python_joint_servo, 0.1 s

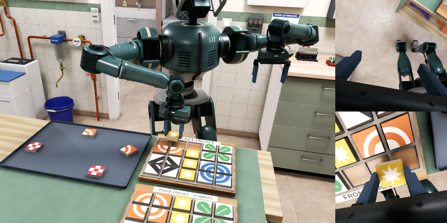R joints 99 48 -111 124 -93 75 109, 364 -173 64, 1 -1 -100, -55 -83 0, 47. L joints 116 65 -90 129 -67 101 -126, 320 241 245, 0 1 -100, -22 -98 -1, 110. Torso joints 407. Base. Camera 1247 -456 640, -85 25 -46, 26 96 3
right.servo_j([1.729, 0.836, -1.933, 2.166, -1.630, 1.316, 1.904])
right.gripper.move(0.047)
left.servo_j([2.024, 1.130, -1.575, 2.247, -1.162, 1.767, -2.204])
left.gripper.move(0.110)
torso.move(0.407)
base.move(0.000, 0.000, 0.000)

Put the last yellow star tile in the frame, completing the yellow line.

right.servo_j([1.696, 0.652, -1.905, 2.023, -1.604, 1.302, 1.873])
right.gripper.move(0.038)
left.servo_j([2.015, 1.135, -1.581, 2.256, -1.173, 1.757, -2.203])
torso.move(0.412)
